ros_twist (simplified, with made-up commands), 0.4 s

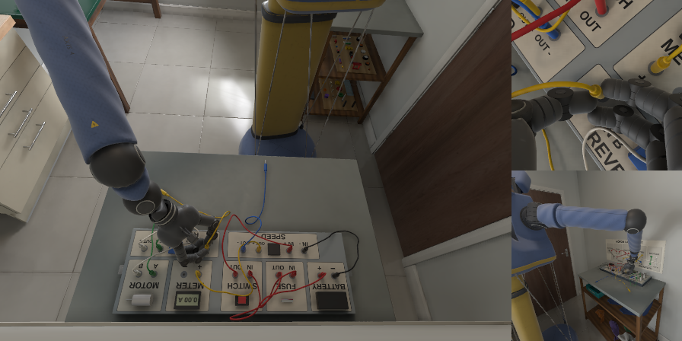R 757 -524 50, 24 40 -88, 57 -79 -20, 0, tips 0 -11 159, 15 13 162, -15 1 157. Base. Camera 961 -482 793, -49 17 -86, 21 97 8

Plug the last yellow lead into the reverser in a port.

twist: {linear: {x: 0.001, y: -0.008, z: -0.021}, angular: {x: -0.21, y: 0.08, z: 0.03}}
gripper: {position: 0.000}
thumb: {thumb_x: 0.000, thumb_y: 0.010, thumb_z: -0.005}
index: {index_x: 0.000, index_y: -0.007, index_z: -0.005}
middle: {middle_x: 0.000, middle_y: -0.005, middle_z: -0.005}
cmd_vel: {linear: {x: 0.000, y: 0.000}, angular: {z: 0.000}}
